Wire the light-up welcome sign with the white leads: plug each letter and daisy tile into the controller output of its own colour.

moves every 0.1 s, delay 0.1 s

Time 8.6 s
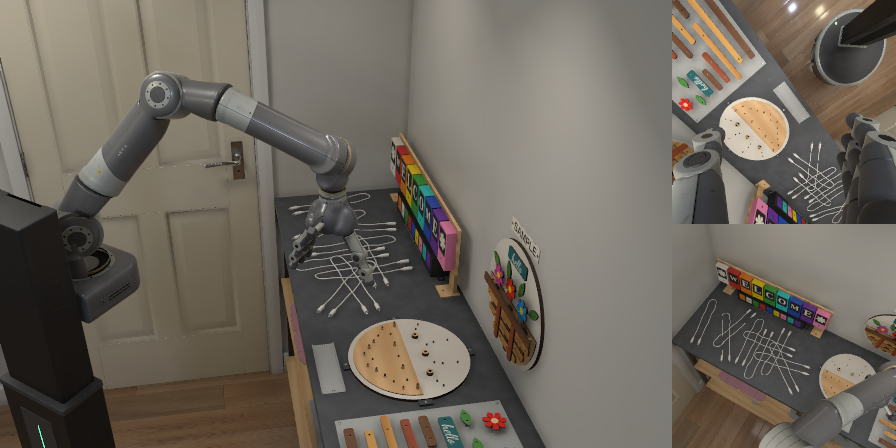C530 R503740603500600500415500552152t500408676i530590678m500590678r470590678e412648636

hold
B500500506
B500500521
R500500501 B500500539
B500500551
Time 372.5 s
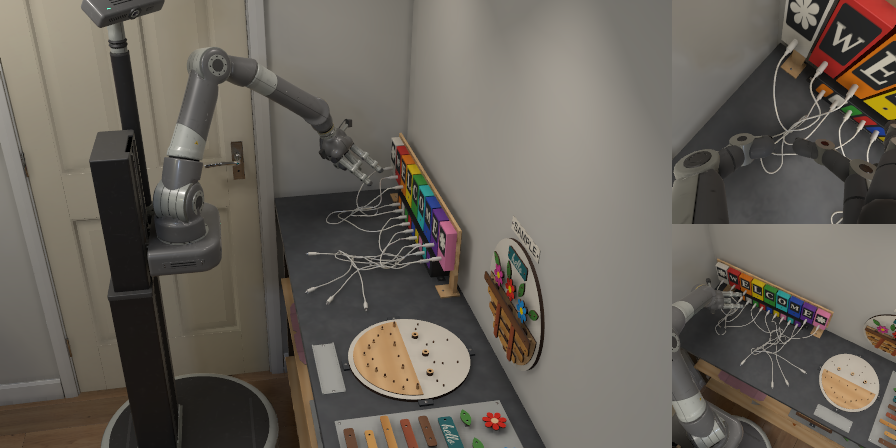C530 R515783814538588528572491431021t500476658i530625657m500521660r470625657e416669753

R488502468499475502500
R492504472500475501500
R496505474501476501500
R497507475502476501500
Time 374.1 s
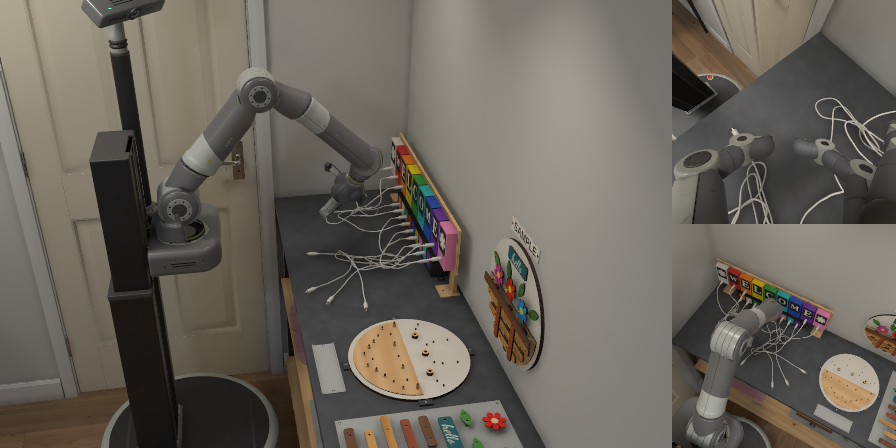C530 R502794765459583539557489582021t500476658i530625657m500521660r470625657e454677720

R496512475500471503500
R495515479500474503500
R493521484500480502500
R493526489499486501500
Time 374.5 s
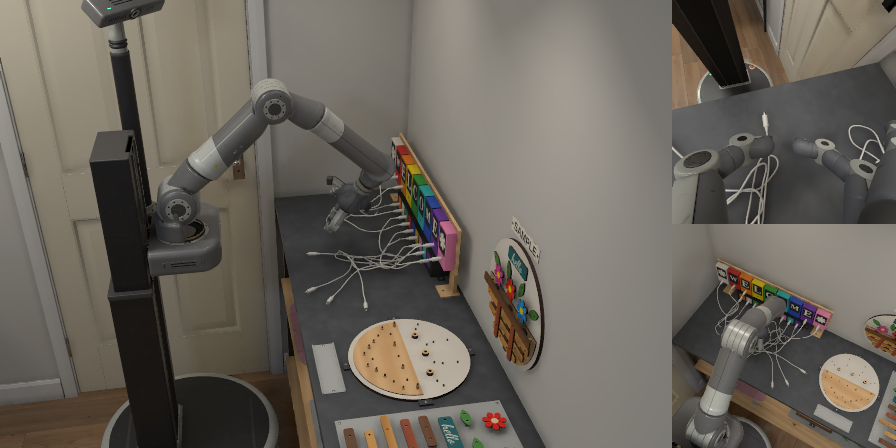C530 R499800754443580519517489598021t500476658i530625657m500521660r470625657e463684719

R491531494499492501500
R492530498
R495517499
hold
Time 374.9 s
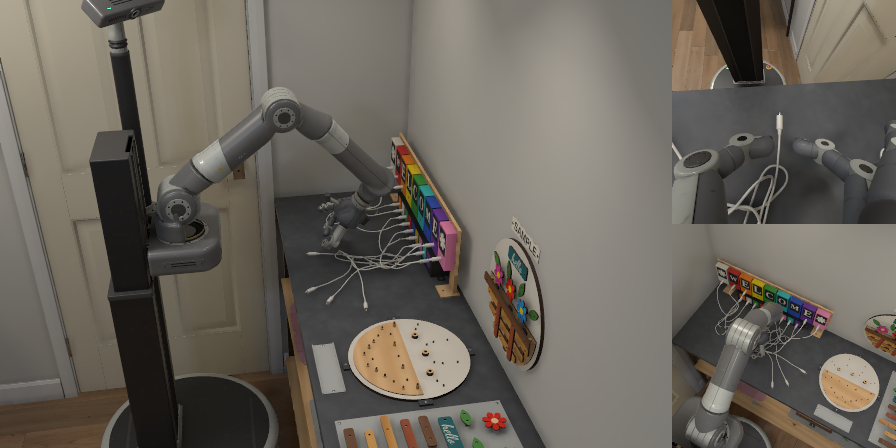C530 R496812750440579511504489599021t500476658i530625657m500521660r470625657e468691721

R500500500500500499500
hold
R498502500
R491510500500499500500
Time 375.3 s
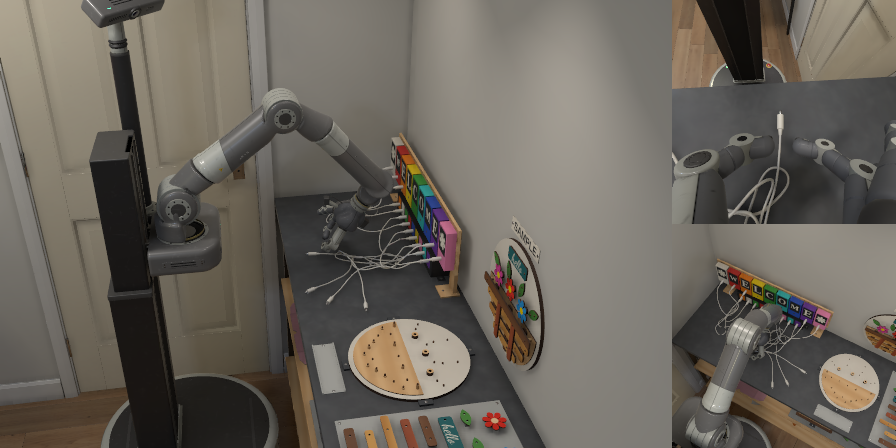C530 R495814750440579511504489599021t500476658i530625657m500521660r470625657e468691721

R486517501500498500500
R487519501
R490517500500499500500
R494515499
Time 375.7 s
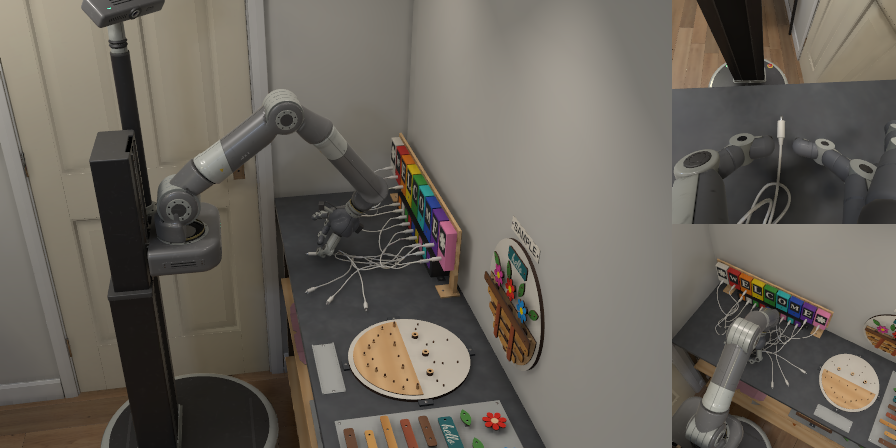C530 R490820751440579509502489599021t500476658i530625657m500521660r470625657e469692722

R497512500
R499506500
hold
R500501501t500500501
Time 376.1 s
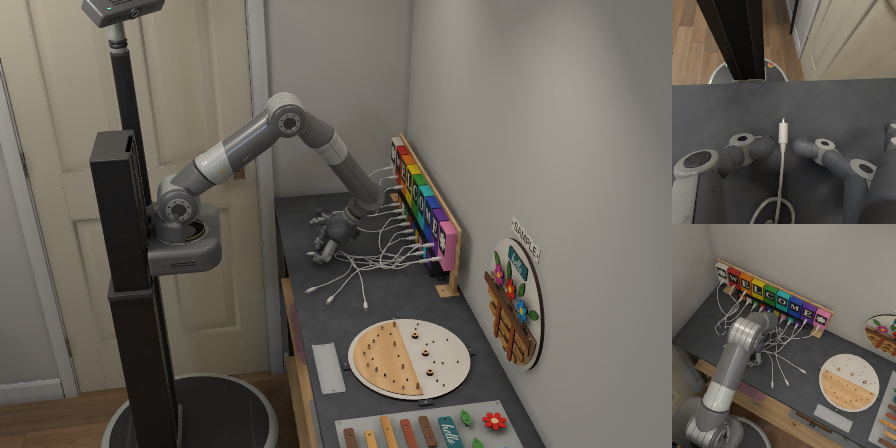C530 R489825751440579509501490599021t500477657i530625657m500521660r470625657e471694722

hold
Rt500505501m500495500
hold
Rm500495500
Rt500503500m500495500
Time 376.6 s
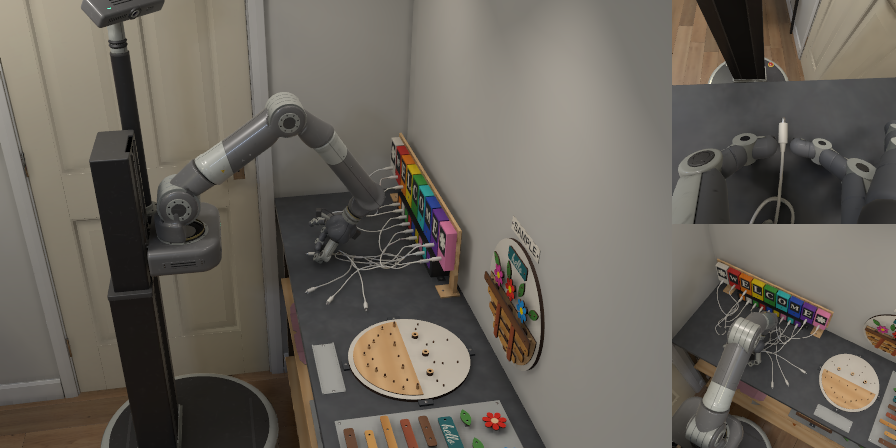C530 R489825751440579509501490599013t500480657i530625657m500517660r470625657e471694722

Rt500503500m500495500
Rt500503500m500495500
Rt500503501m500495500
Rt500504501m500495500
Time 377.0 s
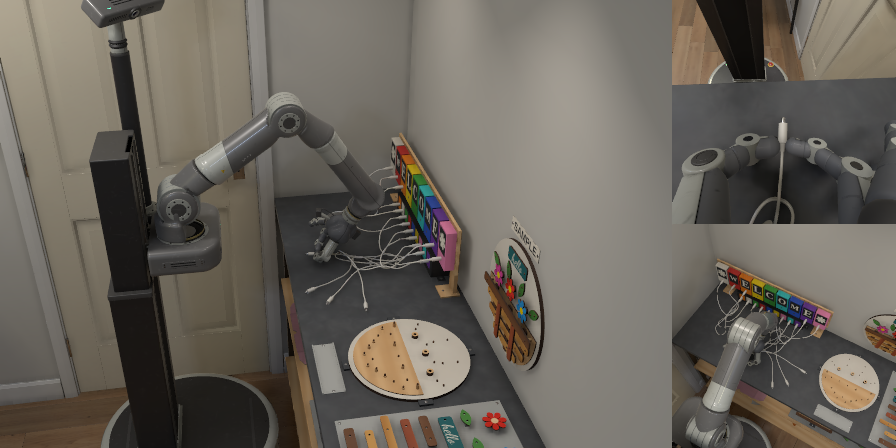C530 R489825751440579509501490599005t500483657i530625657m500512660r470625657e471694722

Rt500503498i500498502m500492495r500498502
Rt500510493i500495505m500481487r500495505
Rt500517488i500493506m500472478r500493506
Rt500518487i500492506m500471477r500492507
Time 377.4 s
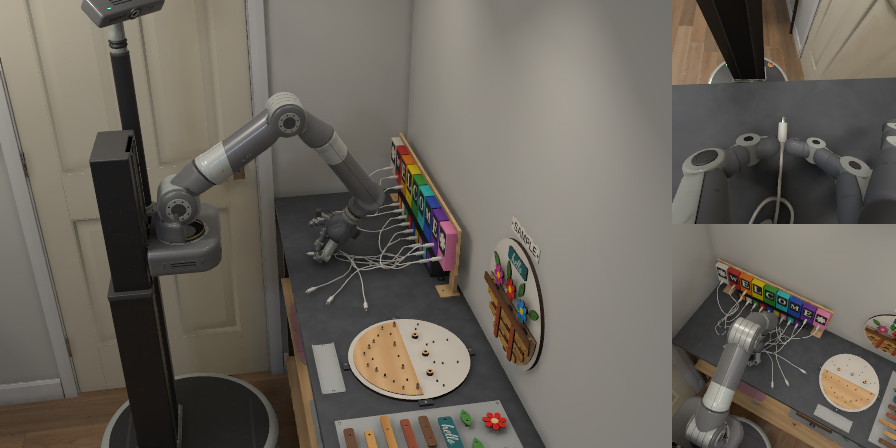C530 R489825751440579509501490599004t500483658i530621660m500511661r470622659e471694722

R500500499t500520487i500492506m500470477
R499496499i500492506r500492506
R499491499i500492505r500491507e495494503
R500488500i500492505r500492506
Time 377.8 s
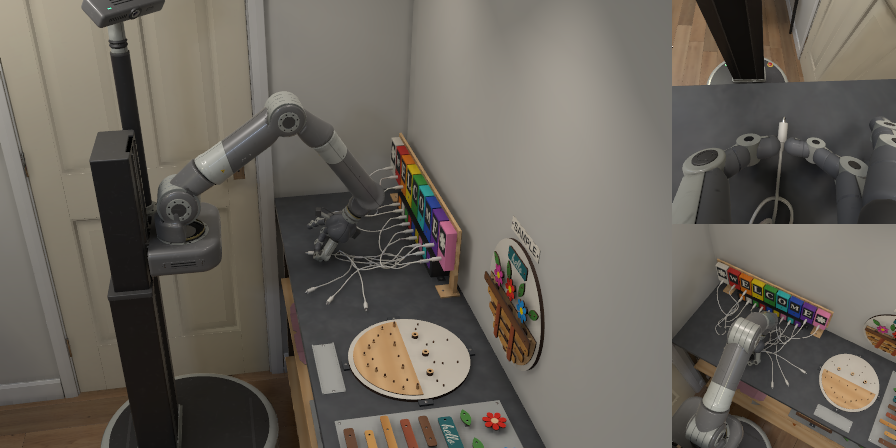C530 R489823751440579510501489599004t500484659i530612667m500511660r470616664e470694722

R500488501t500518487i500492505m500472480r500492505
R500489500t500515490i500492505m500477485r500492505
R500490500t500512492i500492505m500482489r500492505
R500494500t500510493i500492504m500485491r500492505
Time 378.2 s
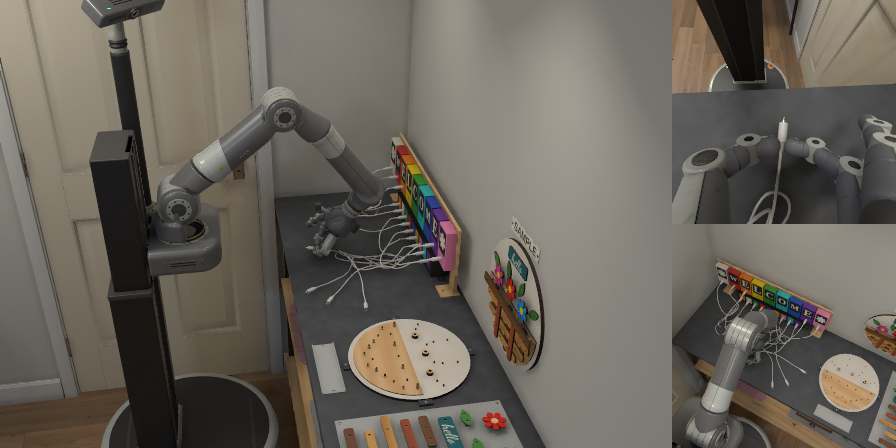C530 R489818750440579509501489599004t500483659i530602673m500510661r470606671e468690722

Ri500495502r500494503
Ri500498501r500498501
Ri500498501
R501497500500503500500r500499500
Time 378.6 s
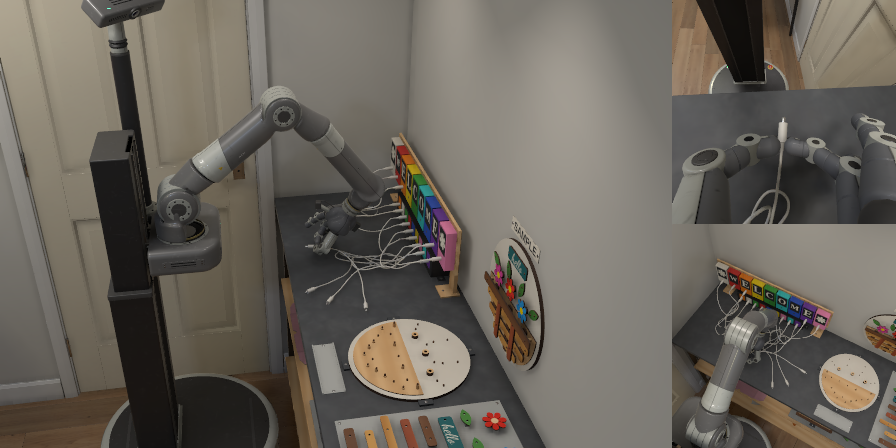C530 R489817751440579509501489599004t500483658i530596676m500511661r470600674e467690722

R506489502500514500500
R509481503500524499500
R510478503500527499500t500512493i500500499m500483489r500497501
R510478503500528499500t500514491m500480487r500497501
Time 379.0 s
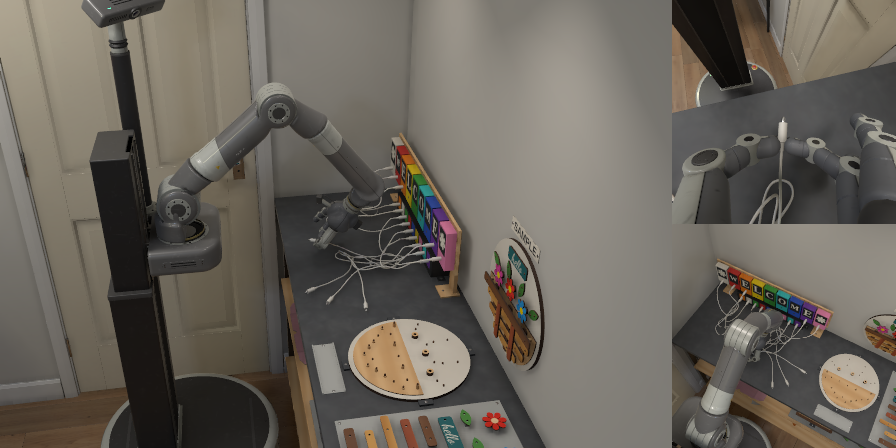C530 R492810752446580526531490595004t500484658i530594677m500511661r470598675e463684717

R510479503500528500500t500516490m500477484r500497501
R510479503500527500500t500517488m500474482
R511482503500527500500t500519487m500471479
R512485504500528499500t500520486m500470477
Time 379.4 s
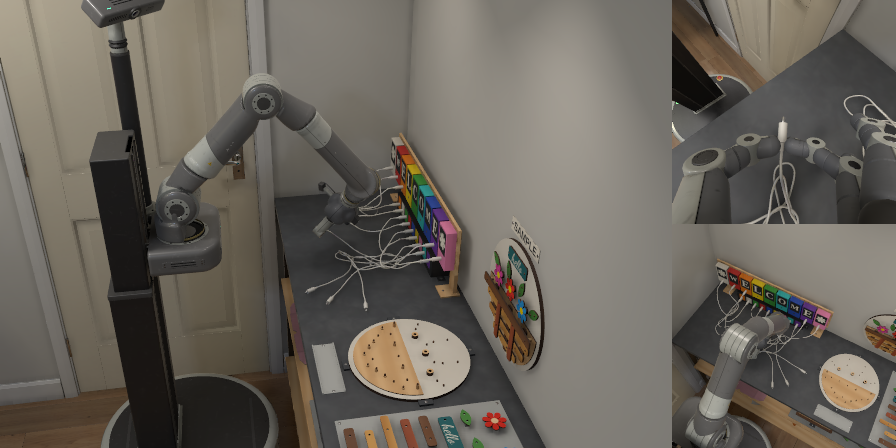C530 R497802754460580544563490577004t500484658i530595676m500511661r470595676e457678714

R513488504500528499500
R514491504500527499500
R515494504500527500500e483490504
R516496504500527500500e483490505
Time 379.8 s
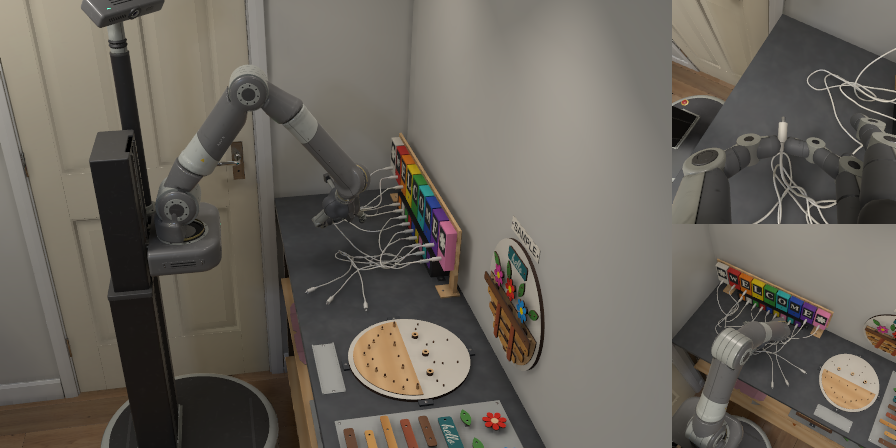C530 R504797756485581557592490538004t500484659i530595676m500511661r470595676e446670713

R516496505499527499500
R516496505499528499500
R515496506499527499500
R515496506499527500500
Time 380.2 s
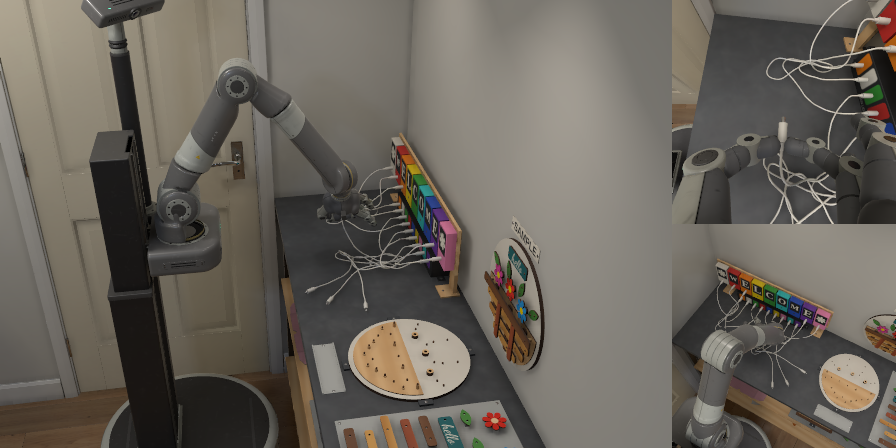C530 R511796758507581558599490502004t500484659i530595676m500511661r470595676e441667714

R516496506499527500500
R516496506499528499500
R516496507499528499500
R516496507499527499500
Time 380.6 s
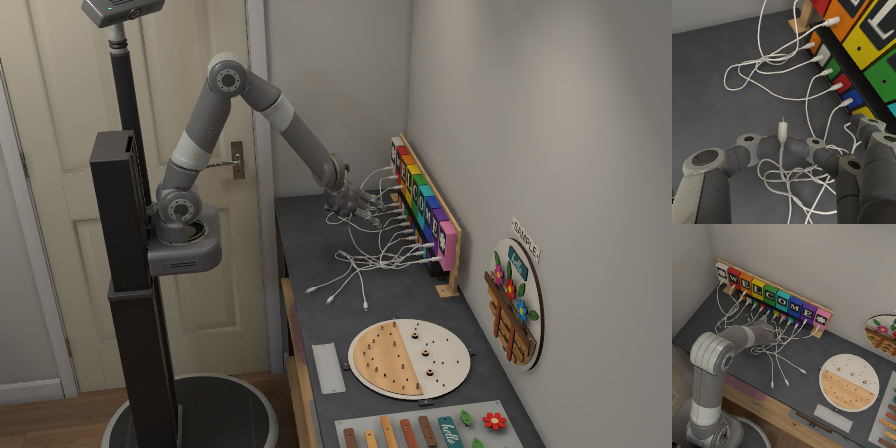C530 R520794761532582547589490456004t500484659i530595676m500511661r470595676e432663718

R516496508499527500500
R515496508499525500500
R513497507499521499500
R510498506499517499500
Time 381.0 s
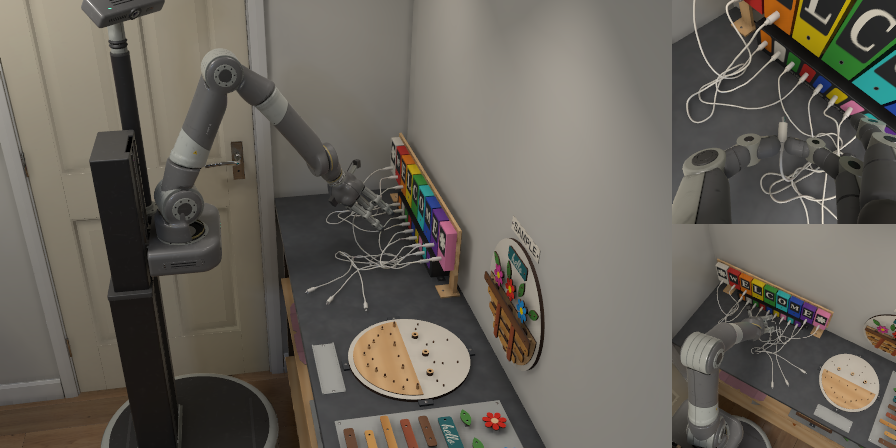C530 R526793763546583533569490428004t500484659i530595676m500511661r470595676e430663723

R510497505499515500500
R511498505500514500500
R512500505500513500500
R513500503499513500500e494509535
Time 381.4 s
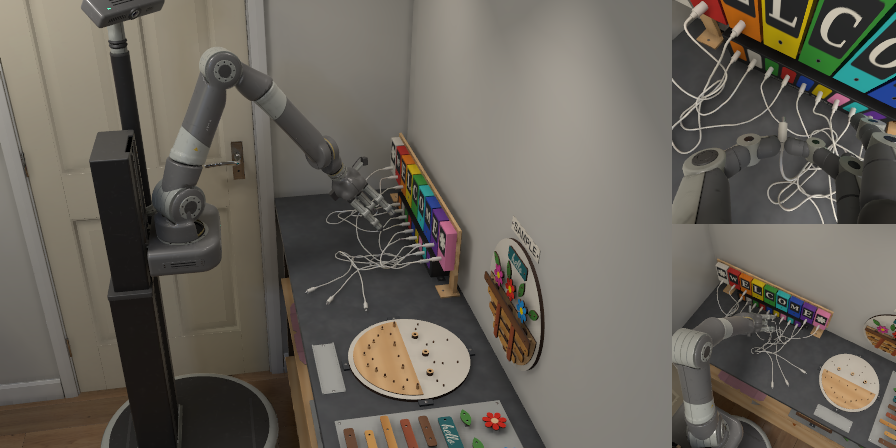C530 R531792764552583521551490414004t500484659i530595676m500511661r470595676e427664732

R514499505499513500500e493512539
R521500506500516500500
R529502507500517500500
R532503508499514499500
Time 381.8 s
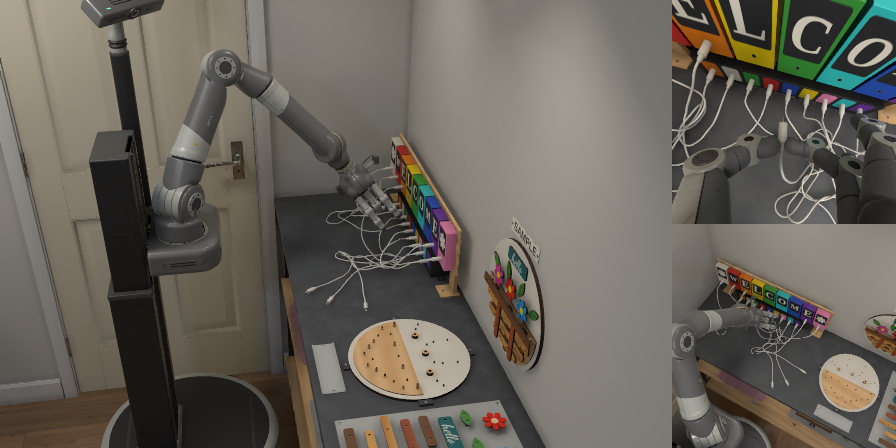C530 R541792767555583507527491404004t500484659i530595676m500510661r470595676e425674757

R532504506499511499500
R530505504500507500500
R526505504500503500500
R515503502t500518487i500498501m500474482r500498501
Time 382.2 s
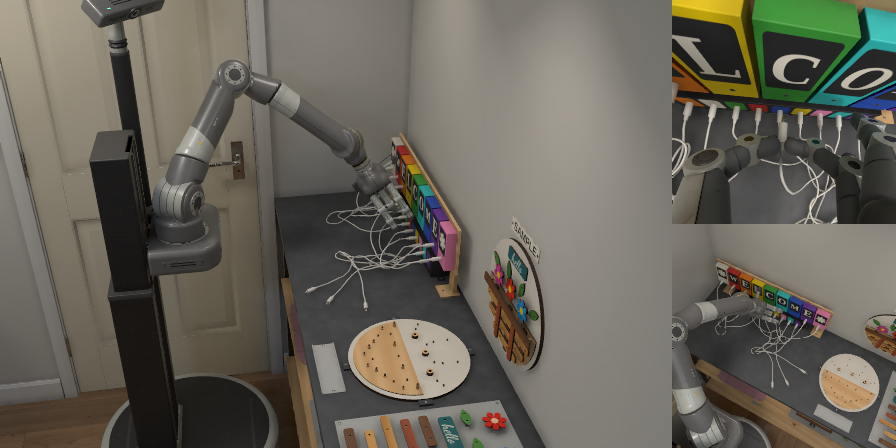C530 R553794769555584500516490402004t500484659i530595676m500510661r470595676e429685769

R504501501500500499500t500515489m500478486
Rt500513491i500497501m500481488
R500500498t500511493m500485492
Ri500506498r500506497
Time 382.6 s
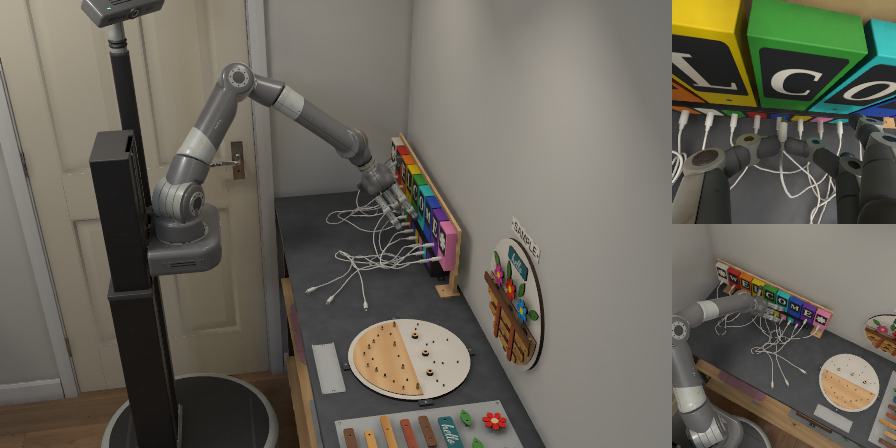C530 R556795769556583500516490402004t500484659i530592677m500511661r470593677e432688770

Ri500517492r500518490
Ri500518490m500485491r500518490
Ri500518489r500518489
Rt500510493i500517488r500516488
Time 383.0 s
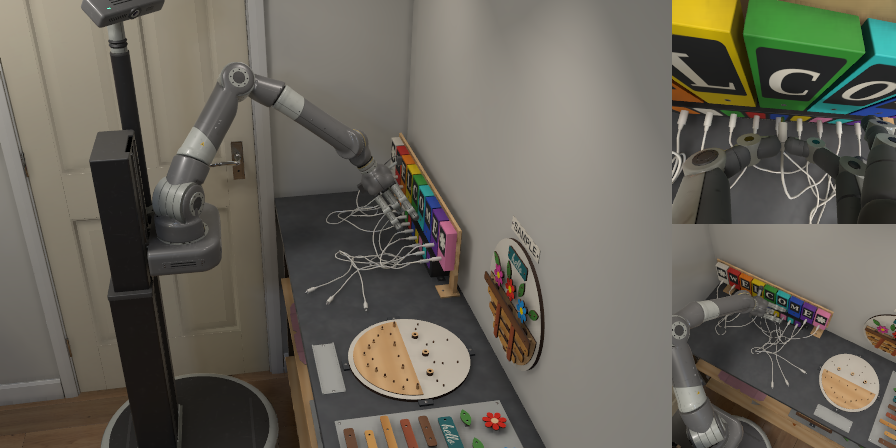C530 R556795769556583500516490402004t500484658i530611667m500511662r470612667e432688770

Ri500514489r500513489
Ri500510492r500510492
Rr500505496
hold
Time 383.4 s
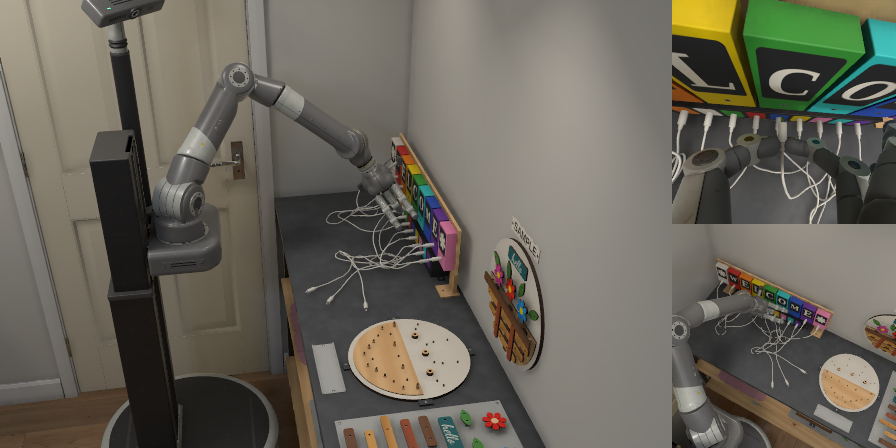C530 R556795769556583500516490402004t500484658i530625657m500511662r470626656e432688770

R499500501
hold
hold
hold
R507499500
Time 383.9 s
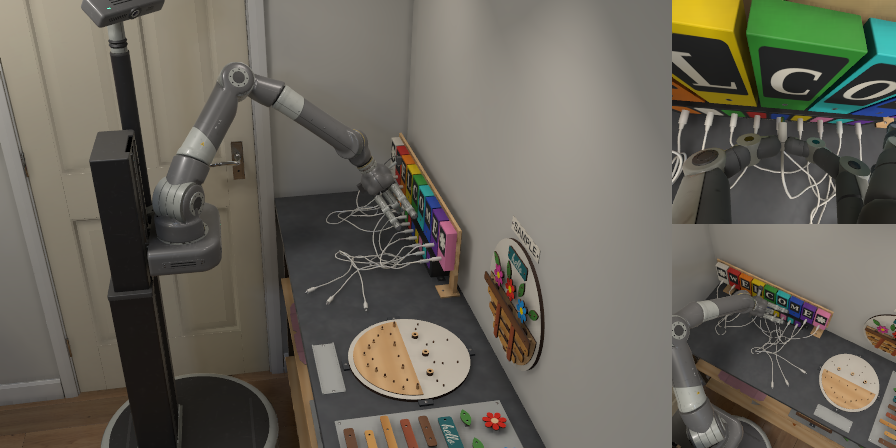C530 R555795769556583500516490402004t500484658i530626655m500511662r470626656e431688770

R512499501
R511500501
R507500501
R505499500
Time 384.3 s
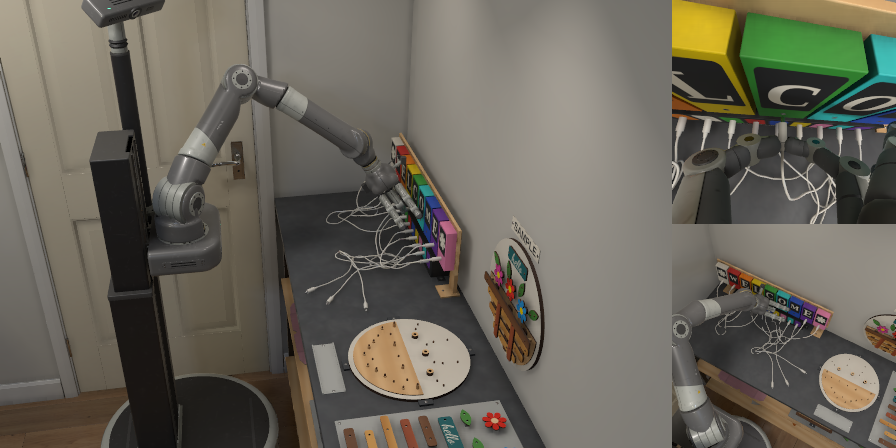C530 R559795769555583500516490402004t500484658i530626655m500511662r470626656e434690771

R504499500
R504499499
R504499499
R504500500
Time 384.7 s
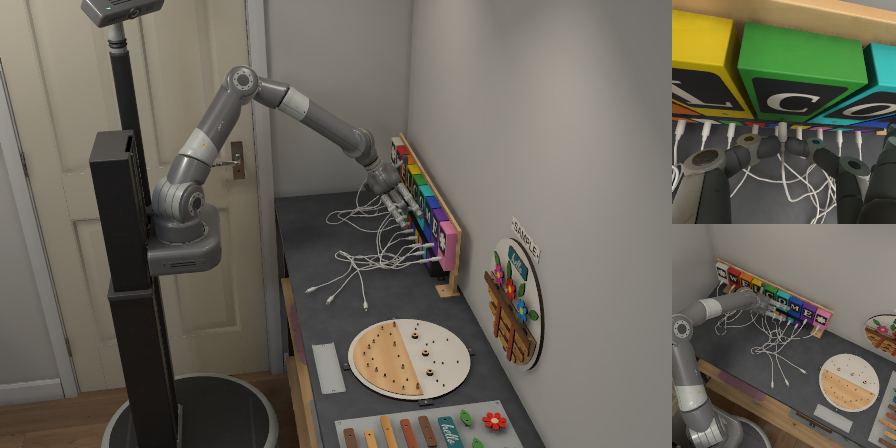C530 R560794769556583500516490402004t500484658i530626655m500511662r470626656e435690771

hold
hold
hold
R501500500t500507495m500488493
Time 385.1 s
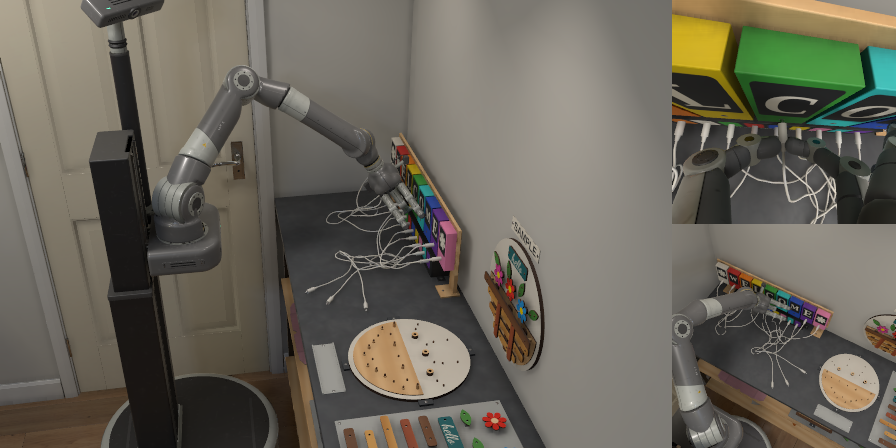C530 R561794769556583500516490402004t500484658i530626655m500511662r470626656e435691770

R501500499t500503499m500496498
Rt500499500m500501500
R500501500500500499500t500498500m500502500
R500503501501501496500t500496500m500504500
R500506501502501492500t500495500m500505500
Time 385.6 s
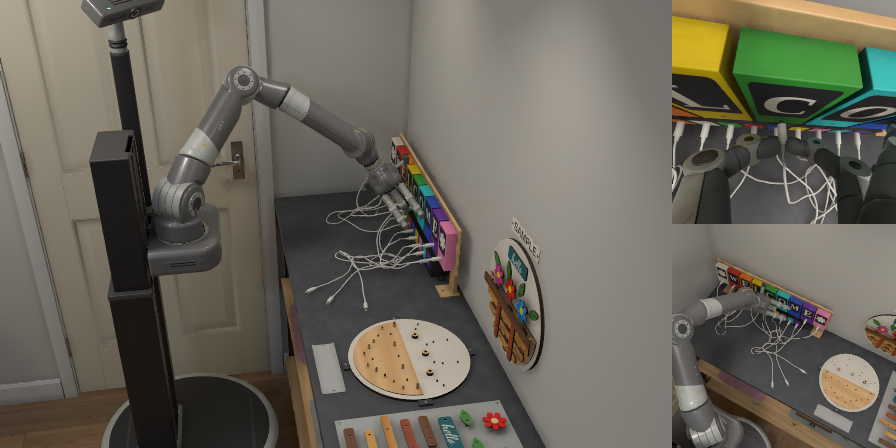C530 R561794769556583500516490402005t500484658i530626655m500512662r470626656e435690770

R501506500503501491500t500493500i500499501m500509499
R501506499503502491500t500496500m500507499r500499501
Ri500499501
R499501500i500499501m500501499
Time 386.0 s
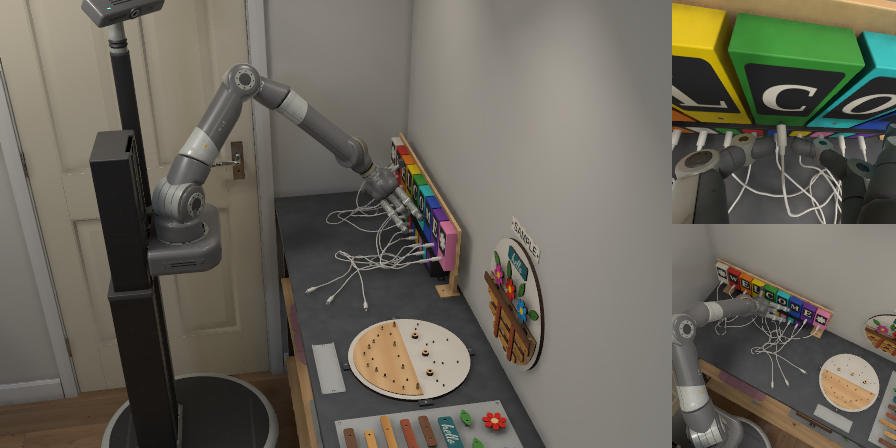C530 R562797769567575502512491401020t500477658i530626656m500521661r470625656e436686765

hold
hold
R500498500
R499498500
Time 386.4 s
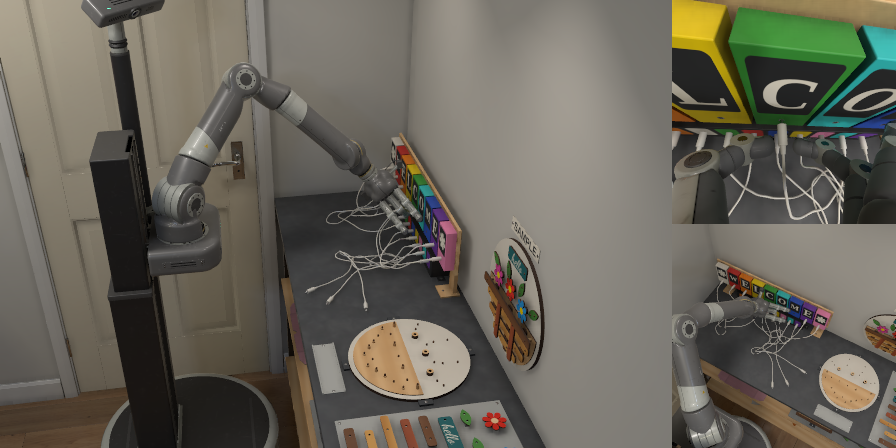C530 R562797769567574502512492401021t500477658i530625657m500521660r470625657e436686765

R499499499
hold
hold
hold
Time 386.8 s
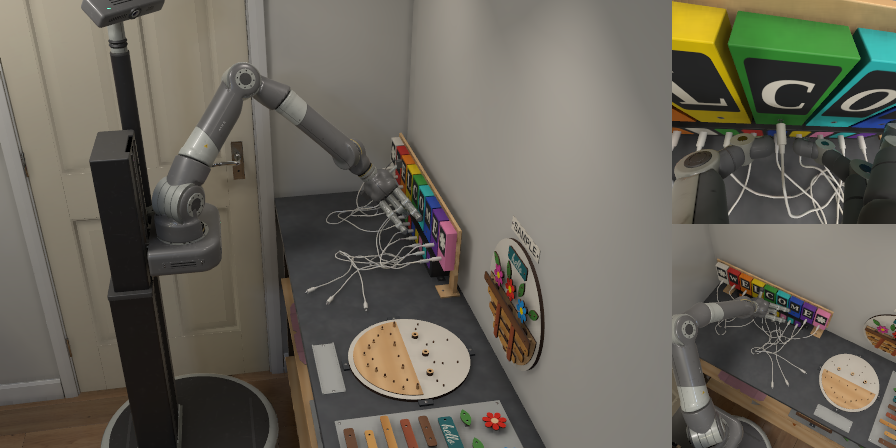C530 R561796769567574502512492401021t500477658i530625657m500521660r470625657e436686765

Rt500505500m500495500
hold
Rt500505500m500495500
Rt500504500m500495500
R500499500m500495500
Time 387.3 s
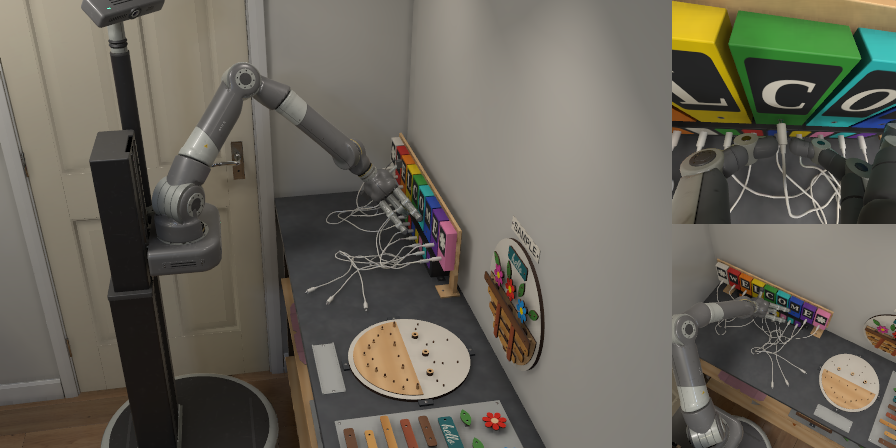C530 R561796769567574502512492401011t500481658i530625657m500516660r470625657e436686765

Rt500503500m500495500
Rt500502498m500495497r500499501
Rt500509494i500496503m500485490r500494505
Rt500515490i500493506m500475482r500493506
